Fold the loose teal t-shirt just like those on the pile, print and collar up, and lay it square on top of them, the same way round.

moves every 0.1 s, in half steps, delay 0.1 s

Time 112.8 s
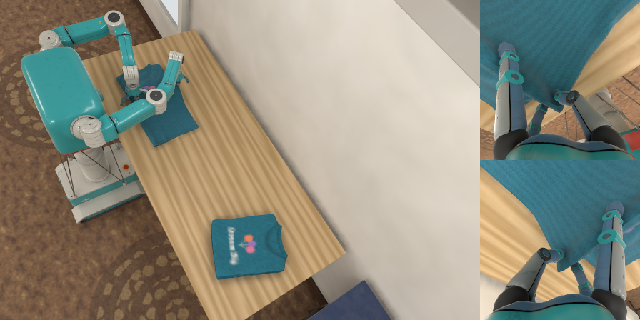C561 R473897569500600500447500585003t500505619i584500618m500522620r425500622e456842499 L422897540500600500553500415003t500491618i583500619m500474620r424500621e395831605

R496466499e494484501 L500466498e498474498
R498460498e492480502 L498460498e498468500
R500448498e492472502 L498450500e496462501
R498450498e492468502 L498452498e496464499
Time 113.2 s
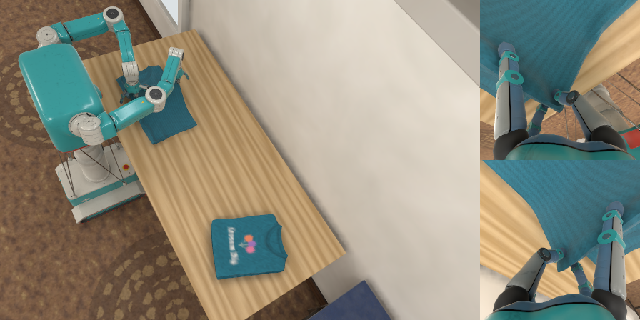C561 R473889569500600500447500585003t500505619i584500618m500522620r425500622e454838499 L422889540500600500553500415003t500491618i583500619m500474620r424500621e394825605

R498458498e492468502 L498458498e498466498
R500460500e492468502 L498460498e498466498
R498464500e492472502 L498464500e498468500
R498464498e494470501 L498462500e498468498
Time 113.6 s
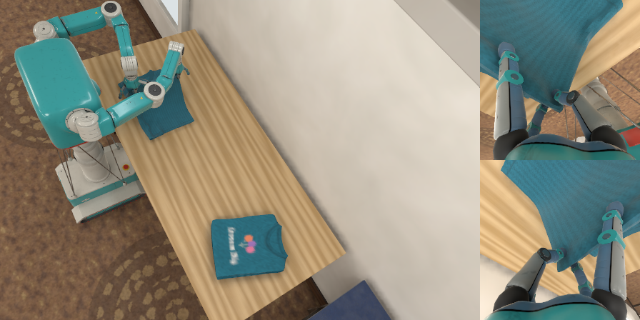C561 R473879569500600500447500585003t500505619i584500618m500522620r425500622e453831500 L422880540500600500553500415003t500491618i583500619m500474620r424500621e393817605

R498462498e494468501 L500462498e498466498
R498458498e494466501 L500460498e498464498
R498458498e494466501 L498458498e498464498
R498456500e495464503 L498456498e500462500
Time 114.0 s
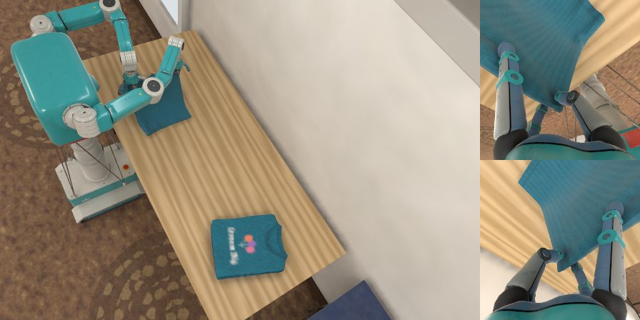C561 R473871569500600500447500585003t500505619i584500618m500522620r425500622e452824500 L422872540500600500553500415003t500491618i583500619m500474620r424500621e393810605

R500462500e495468503 L498462498e500466500
R500466498e496472501 L498468498e498472500
R498462498e496470501 L498462500e498468500
R498460498e494468501 L500460498e500464500
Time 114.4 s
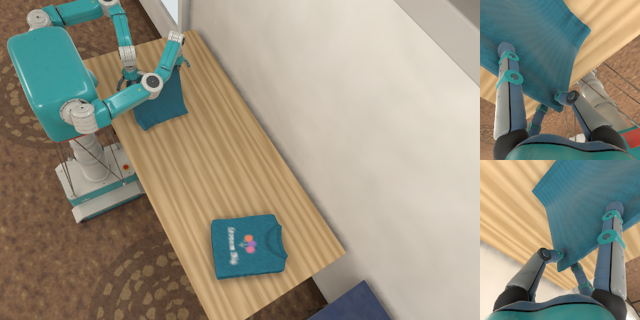C561 R473864569500600500447500585003t500505619i584500618m500522620r425500622e450817501 L422864540500600500553500415003t500491618i583500619m500474620r424500621e392802605

R498456498e495464503 L498456498e500460498
R498456498e495462503 L498456498e500460500
R498456500e497462503 L498456500e500460502
R498460500e497466503 L498460500e500466500
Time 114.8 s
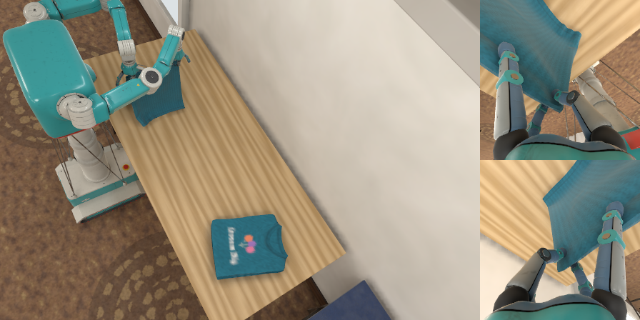C561 R473855569500600500447500585003t500505619i584500618m500522620r425500622e449809501 L422855540500600500553500415003t500491618i583500619m500474620r424500621e392793605

R500464498e496470501 L498464498e500470500
R500460498e496466501 L500460498e500466500
R498458498e497464503 L500458498e500462500
R496462499e495468503 L498462498e500466500
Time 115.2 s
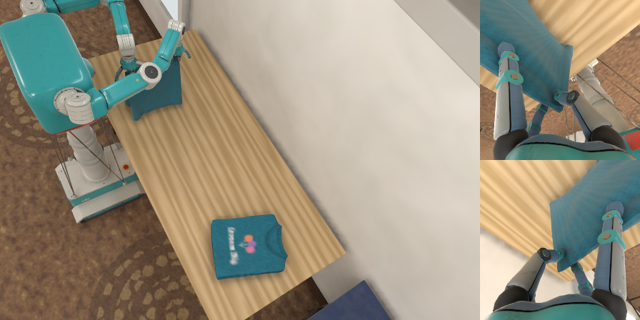C561 R474846569500600500447500585003t500505619i584500618m500522620r425500622e449801502 L422847540500600500553500415003t500491618i583500619m500474620r424500621e392786605

R498474498e495478503 L496474499e500476500
R498484500e495490505 L498484500
hold
hold
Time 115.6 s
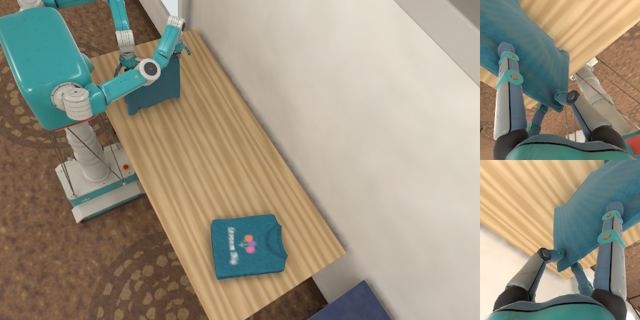C561 R473842569500600500447500585003t500505619i584500618m500522620r425500622e447796502 L422842540500600500553500415003t500491618i583500619m500474620r424500621e392780605

R500494498
hold
hold
hold
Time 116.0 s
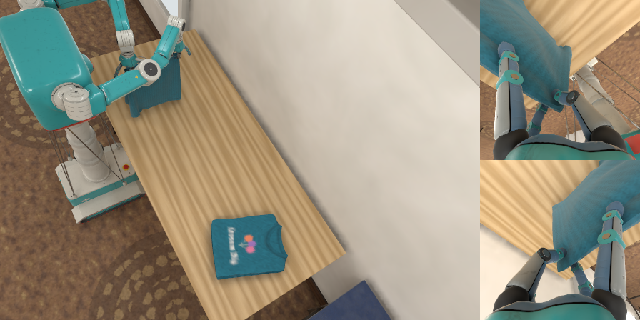C561 R473842569500600500447500585003t500505619i584500618m500522620r425500622e448796502 L422842540500600500553500415003t500491618i583500619m500474620r424500621e392780605

hold
hold
hold
hold
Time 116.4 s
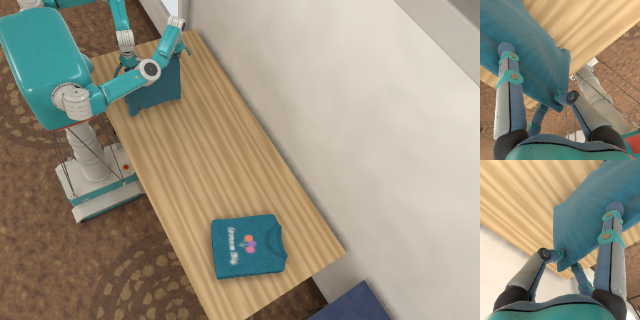C561 R473842569500600500447500585003t500505619i584500618m500522620r425500622e448796502 L422842540500600500553500415003t500491618i583500619m500474620r424500621e392780605

hold
hold
hold
hold
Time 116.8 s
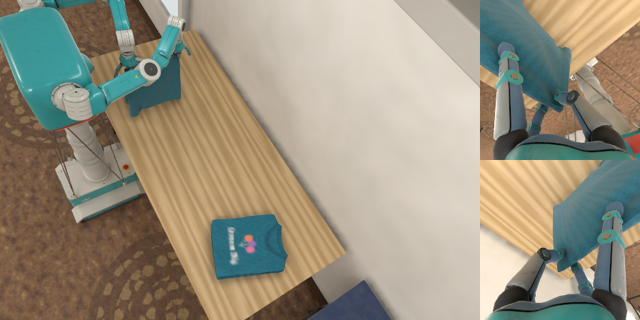C561 R473842569500600500447500585003t500505619i584500618m500522620r425500622e448796502 L422842540500600500553500415003t500491618i583500619m500474620r424500621e392780605

hold
hold
hold
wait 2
R501492494502506502500 L495494503502504500500
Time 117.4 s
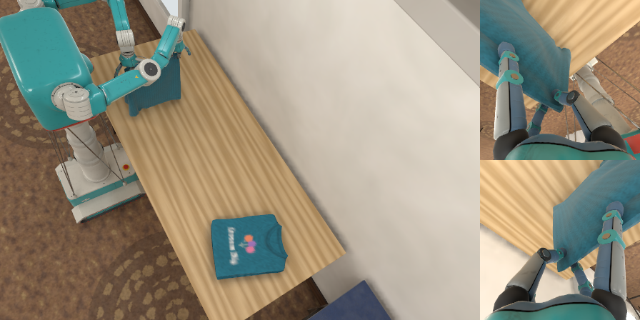C561 R473842569500600500447500585003t500505619i584500618m500522620r425500622e448796502 L422842540500600500553500415003t500491618i583500619m500474620r424500621e392780605

R502488489502510502500 L492490508502510502500
R505486487502514502500 L490486510504514501500
R505484487505514503500 L490484512504516501500
R503484485505516503500 L491484514504516501500
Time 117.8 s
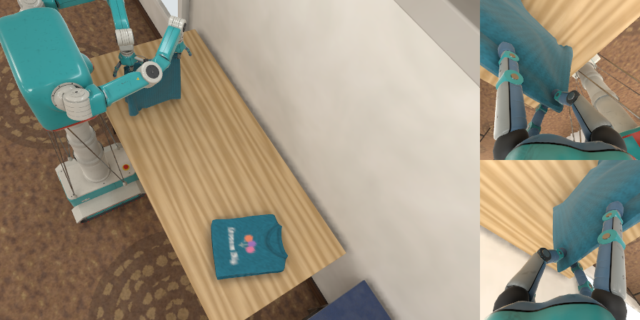C561 R474841568499600501453498588003t500505619i584500618m500522620r425500622e450797500 L421841542499600502547502412003t500491618i583500619m500474620r424500621e391779606

R504484483502518502500 L491484514504516501500
R504482483504518501500 L489484517505518503500
R504482483504518501500 L490484519505520503500
R502482481505520503500 L492482518506520501500
